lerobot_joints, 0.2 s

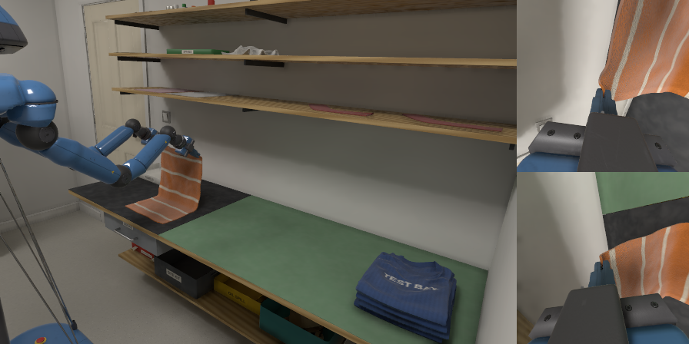R joints -8 46 76 -7 -70 97, 828 -141 309, 79 0 -61, -61 0 -79, 3. L joints -7 46 76 -6 -70 -83, 828 141 310, 80 0 -60, -60 0 -80, 3. Torso joints 667. Base. Camera -341 -1417 758, 77 57 -30, 61 -79 4
{"right_j1.pos": -7.6, "right_j2.pos": 46.3, "right_j3.pos": 76.1, "right_j4.pos": -6.7, "right_j5.pos": -70.2, "right_j6.pos": 97.1, "right_grip.pos": 3, "left_j1.pos": -7.4, "left_j2.pos": 45.9, "left_j3.pos": 76.5, "left_j4.pos": -6.3, "left_j5.pos": -69.5, "left_j6.pos": -83.3, "left_grip.pos": 3, "t1.pos": 667.1, "forward.pos": 0.0, "left.pos": 0.0, "turn_left.pos": 0.0}

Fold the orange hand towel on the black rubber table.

{"right_j1.pos": -7.8, "right_j2.pos": 44.7, "right_j3.pos": 79.1, "right_j4.pos": -6.8, "right_j5.pos": -71.8, "right_j6.pos": 97.1, "right_grip.pos": 0, "left_j1.pos": -7.6, "left_j2.pos": 44.4, "left_j3.pos": 79.5, "left_j4.pos": -6.3, "left_j5.pos": -71.2, "left_j6.pos": -83.4, "left_grip.pos": 2, "t1.pos": 667.1, "forward.pos": 9.8, "left.pos": 0.0, "turn_left.pos": 0.0}
